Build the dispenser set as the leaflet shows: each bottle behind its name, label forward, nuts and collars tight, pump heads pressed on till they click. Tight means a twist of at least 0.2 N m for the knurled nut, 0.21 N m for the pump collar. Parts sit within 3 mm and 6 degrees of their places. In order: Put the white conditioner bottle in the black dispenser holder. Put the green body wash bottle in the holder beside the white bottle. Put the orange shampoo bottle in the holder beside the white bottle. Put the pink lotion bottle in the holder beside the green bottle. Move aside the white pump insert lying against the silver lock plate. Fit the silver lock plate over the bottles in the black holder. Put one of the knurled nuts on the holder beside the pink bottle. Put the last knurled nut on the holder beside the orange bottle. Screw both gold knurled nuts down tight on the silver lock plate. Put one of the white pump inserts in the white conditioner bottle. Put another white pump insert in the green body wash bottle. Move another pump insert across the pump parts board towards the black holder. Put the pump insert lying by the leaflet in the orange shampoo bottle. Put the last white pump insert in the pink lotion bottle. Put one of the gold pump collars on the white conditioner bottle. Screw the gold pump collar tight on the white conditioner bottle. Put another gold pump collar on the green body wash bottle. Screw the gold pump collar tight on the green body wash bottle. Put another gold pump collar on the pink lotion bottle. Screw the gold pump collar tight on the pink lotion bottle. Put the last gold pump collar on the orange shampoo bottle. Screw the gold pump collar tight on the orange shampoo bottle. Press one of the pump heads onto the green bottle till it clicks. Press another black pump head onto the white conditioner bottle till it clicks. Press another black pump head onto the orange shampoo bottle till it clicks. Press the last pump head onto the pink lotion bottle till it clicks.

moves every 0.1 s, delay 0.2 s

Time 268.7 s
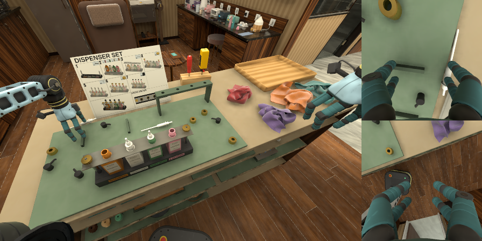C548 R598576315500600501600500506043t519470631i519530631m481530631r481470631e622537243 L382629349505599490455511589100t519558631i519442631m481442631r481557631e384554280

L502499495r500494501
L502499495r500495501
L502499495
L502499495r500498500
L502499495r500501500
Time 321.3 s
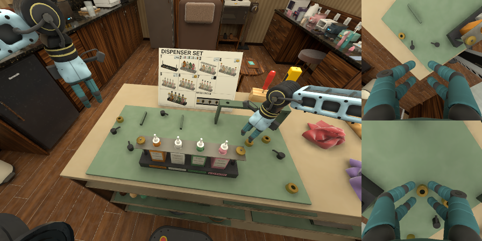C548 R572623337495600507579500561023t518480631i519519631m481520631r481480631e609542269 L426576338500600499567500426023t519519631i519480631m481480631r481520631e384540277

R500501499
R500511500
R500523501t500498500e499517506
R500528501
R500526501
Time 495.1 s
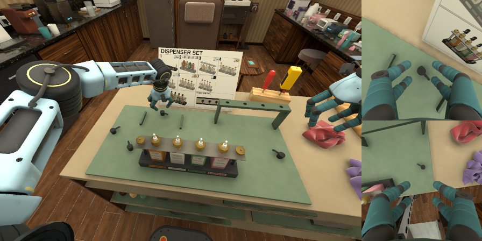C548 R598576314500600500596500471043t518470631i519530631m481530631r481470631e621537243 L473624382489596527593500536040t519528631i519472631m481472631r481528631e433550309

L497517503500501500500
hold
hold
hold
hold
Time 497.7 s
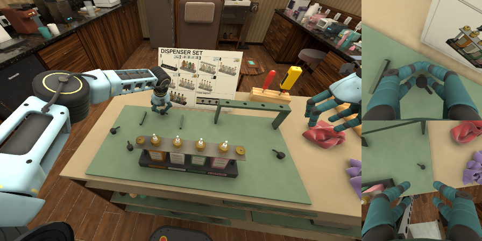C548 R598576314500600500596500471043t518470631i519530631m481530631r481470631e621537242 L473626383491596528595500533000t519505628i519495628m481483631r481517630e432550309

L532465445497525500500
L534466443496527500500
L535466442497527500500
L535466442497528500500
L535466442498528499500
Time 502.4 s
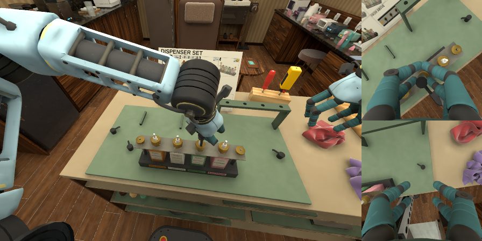C548 R598576314500600500596500471043t518470631i519530631m481530631r481470631e621537243 L518586314525590536568510428000t519505628i519495628m481483631r481517630e430521300

L498504499
L499499499
hold
hold
hold
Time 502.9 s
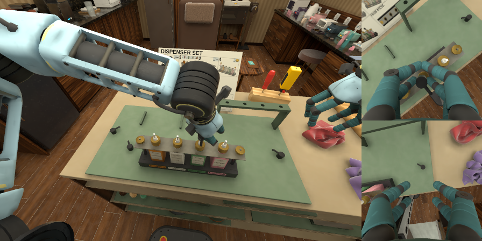C548 R598576315500600500596500471043t518470631i519530631m481530631r481470631e621537243 L518586314525590535568510428000t519505628i519495628m481483631r481517630e430521300

L498500499
hold
hold
L499499499
L499497499
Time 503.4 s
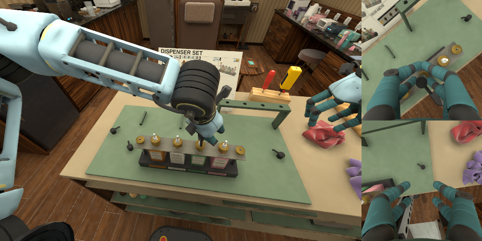C548 R598576314500600500596500471043t518470631i519530631m481530631r481470631e621537243 L518586314525590535568510428000t519505628i519495628m481483631r481517630e429521300

hold
hold
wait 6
L498499499500499500500
hold
L498500499
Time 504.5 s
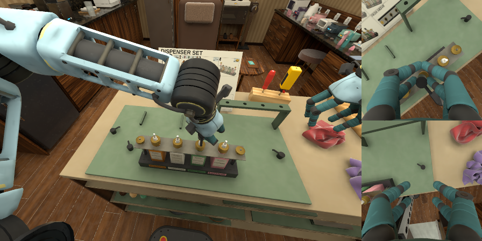C548 R598576314500600500596500471043t518470631i519530631m481530631r481470631e621537243 L518586314524590536568510428000t519505628i519495628m481483631r481517630e429521299

L499501499
L499502499
L499503499
L499503499
L499503499
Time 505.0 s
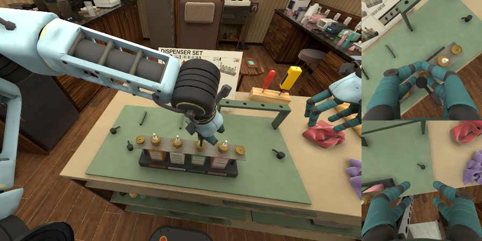C548 R598576314500600500596500471043t518470631i519530631m481530631r481470631e621537243 L518586314524590536569510428000t519505628i519495628m481483631r481517630e430521300

L498504499
L498504499
L499499499
hold
hold
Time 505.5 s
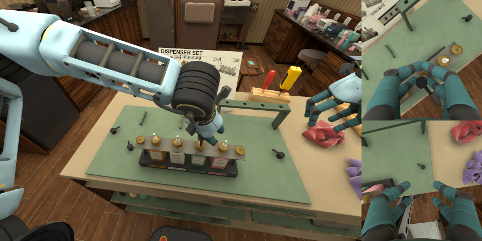C548 R598576315500600500596500471043t518470631i519530631m481530631r481470631e621537243 L518587314524590536569510428000t519505628i519495628m481483631r481517630e430521300

hold
L498500499
hold
L498500499500500500500
L499499499
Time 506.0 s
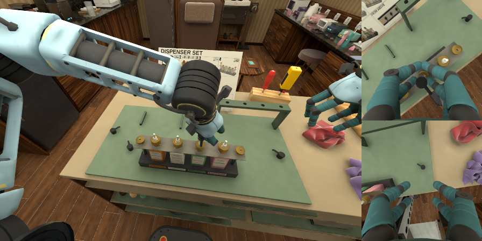C548 R598576314500600500596500471043t518470631i519530631m481530631r481470631e621537243 L518586314524590536569510428000t519505628i519495628m481483631r481517630e430521300

L499497499
hold
hold
hold
hold
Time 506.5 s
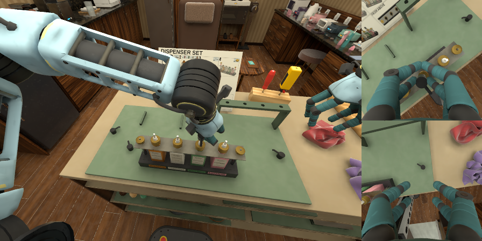C548 R598576314500600500596500471043t518470631i519530631m481530631r481470631e621537243 L518586314524590535569510428000t519505628i519495628m481483631r481517630e430521299

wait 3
L499499500
L499499500499500501500
L500499501499500502500
L500500500
L500502500
L499503499
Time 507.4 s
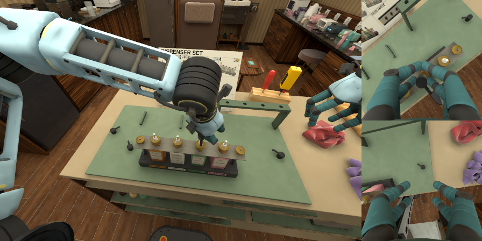C548 R598576314500600500596500471043t518470631i519530631m481530631r481470631e621537243 L518586314523591535569510428000t519505628i519495628m481483631r481517630e431521300

L499503499
L499503499
L499503499
L499504499
L499500499
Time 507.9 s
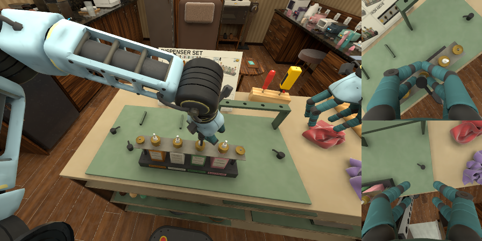C548 R598576314500600500596500471043t518470631i519530631m481530631r481470631e621537243 L518587314522591535569511428000t519505628i519495628m481483631r481517630e431521300

hold
hold
hold
hold
hold
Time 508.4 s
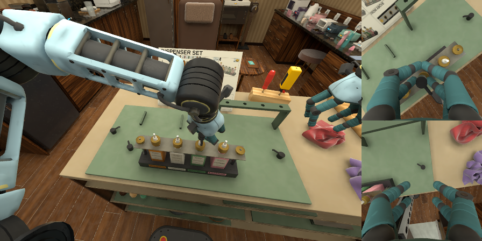C548 R598576314500600500596500471043t518470631i519530631m481530631r481470631e621537243 L518586314522591535569511428000t519505628i519495628m481483631r481517630e431521300

hold
L498498499
L498497499
hold
hold
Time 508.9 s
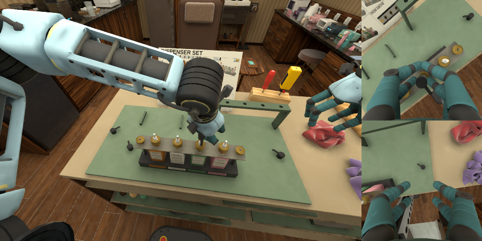C548 R598576314500600500596500471043t518470631i519530631m481530631r481470631e621537243 L518586314522591535569511428000t519505628i519495628m481483631r481517630e431521300

hold
L499499499
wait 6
L498499498500501499500
hold
L498500498
L498502499
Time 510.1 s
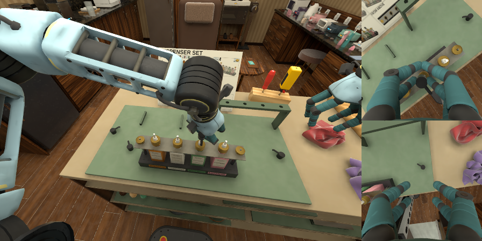C548 R598576314500600500596500471043t518470631i519530631m481530631r481470631e621537243 L518586314523591534568510428000t519505628i519495628m481483631r481517630e430521300

L499503499
L499503499
L499503499
L499503499
L499504499
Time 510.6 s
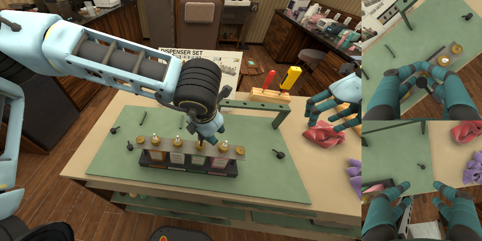C548 R598576314500600500596500471043t518470631i519530631m481530631r481470631e621537243 L518587314523591534568510427000t519505628i519495628m481483631r481517630e430522300

L499499499
hold
hold
hold
hold
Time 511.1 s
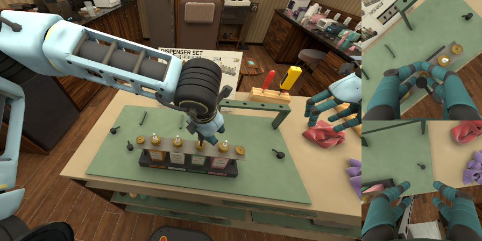C548 R598576314500600500596500471043t518470631i519530631m481530631r481470631e621537243 L518586314523591534568510427000t519505628i519495628m481483631r481517630e430522300

hold
L498498499
L498497499
L499497499
hold
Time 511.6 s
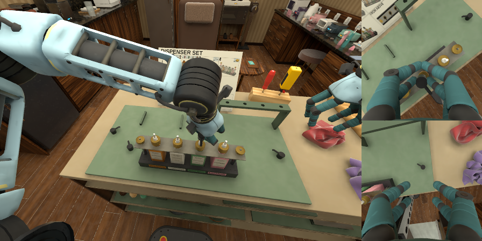C548 R598576314500600500596500471043t518470631i519530631m481530631r481470631e621537243 L518586314523591534568510427000t519505628i519495628m481483631r481517630e430522300

hold
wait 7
L499500498501499499500
L499501498
L499502498
L499502499500500500500
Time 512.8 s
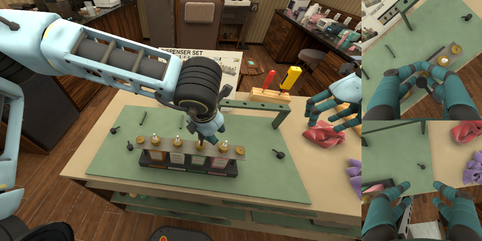C548 R598576314500600500596500471043t518470631i519530631m481530631r481470631e621537243 L518586314524591535569510428000t519505628i519495628m481483631r481517630e430521300

L499502499
L499503499
L498503499
L498504499
L499499499
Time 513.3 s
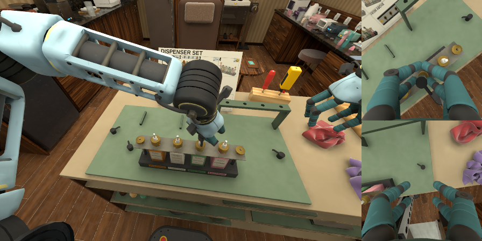C548 R598576314500600500596500471043t518470631i519530631m481530631r481470631e621537243 L518587314523591535569510428000t519505628i519495628m481483631r481517630e430522300

hold
hold
hold
L499500499
hold
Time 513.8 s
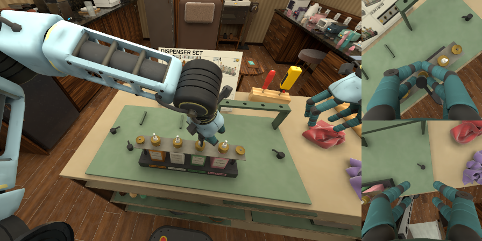C548 R598576314500600500596500471043t518470631i519530631m481530631r481470631e621537243 L518586314523591535569510428000t519505628i519495628m481483631r481517630e430522300

hold
L498499499
L498497499
hold
hold
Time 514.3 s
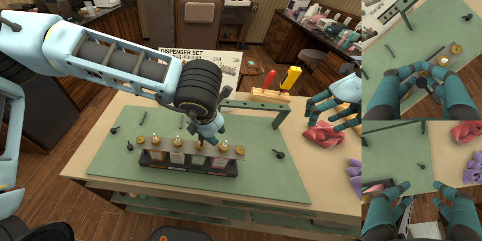C548 R598576314500600500596500471043t518470631i519530631m481530631r481470631e621537243 L518586314523591535569510428000t519505628i519495628m481483631r481517630e430522300

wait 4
L499499499
hold
L498499500
L498500501
L498501501
L498502500
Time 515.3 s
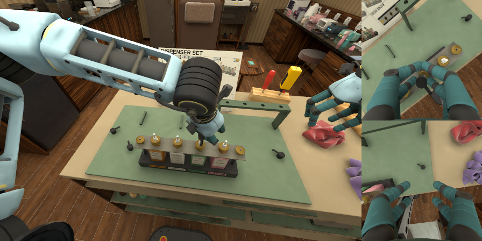C548 R598576314500600500596500471043t518470631i519530631m481530631r481470631e621537243 L518586314523591535569510428000t519505628i519495628m481483631r481517630e430521300

L498502499
L499503499
L499503499
L499503499
L499504499
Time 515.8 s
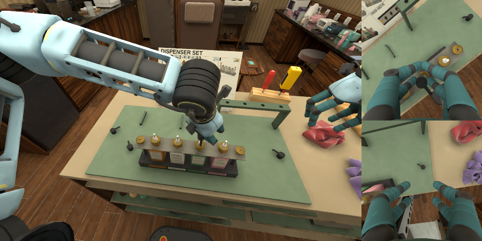C548 R598576314500600500596500471043t518470631i519530631m481530631r481470631e621537243 L518587314523591535569510428000t519505628i519495628m481483631r481517630e430522300

L499499499
hold
hold
hold
hold
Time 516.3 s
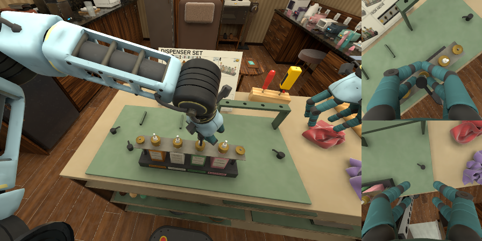C548 R598576314500600500596500471043t518470631i519530631m481530631r481470631e621537243 L518586314523591535569510428000t519505628i519495628m481483631r481517630e430522300

hold
L498499499
L498497499
hold
hold
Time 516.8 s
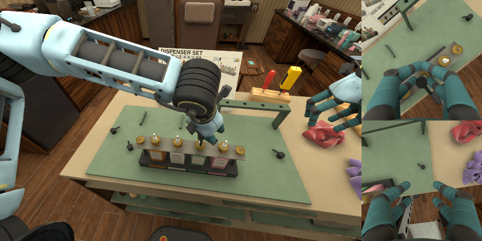C548 R598576314500600500596500471043t518470631i519530631m481530631r481470631e621537243 L518586314523591535569510428000t519505628i519495628m481483631r481517630e430522300

L499499499
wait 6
L499499498501500499500
L498500497502500499500
hold
L498502498
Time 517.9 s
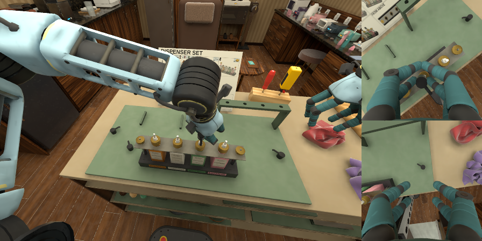C548 R598576314500600500596500471043t518470631i519530631m481530631r481470631e621537243 L518586314524590535569510428000t519505628i519495628m481483631r481517630e430522300

L499502499
L499503499
L499503499
L499503499
L499504499
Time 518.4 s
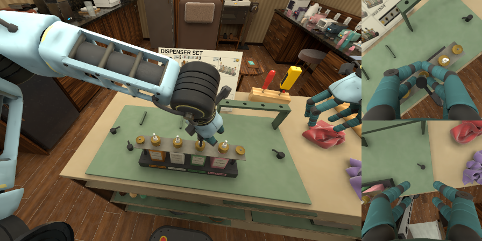C548 R598576314500600500596500471043t518470631i519530631m481530631r481470631e621537243 L518586314524590537569511428000t519505628i519495628m481483631r481517630e430522300

L499499499
hold
hold
hold
hold
